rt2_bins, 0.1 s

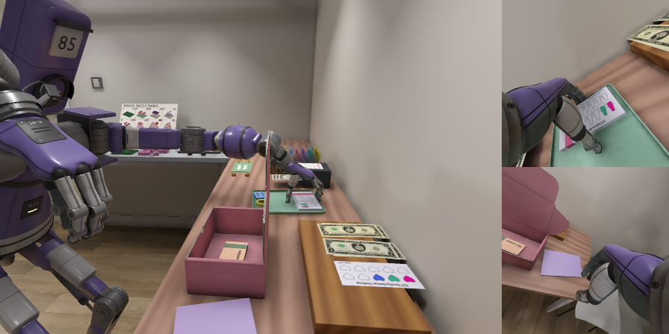R 556 -226 1000, 0 0 -100, 100 0 0, 30, tips 15 25 124, 21 69 125, 4 69 125, -12 70 122. L 746 419 801, 8 3 -100, -92 -38 -8, 92, tips 15 7 124, 21 -100 125, 4 -100 125, -13 -101 122. Base. Camera 876 -445 1170, -33 90 -29, 94 35 0

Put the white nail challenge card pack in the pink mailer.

0 128 128 128 128 128 128 176 128 128 128 128 128 128 128 128 128 128 128 128 127 127 128 128 128 128 28 128 125 130 128 130 129 128 128 128 128 128 128 128 128 128
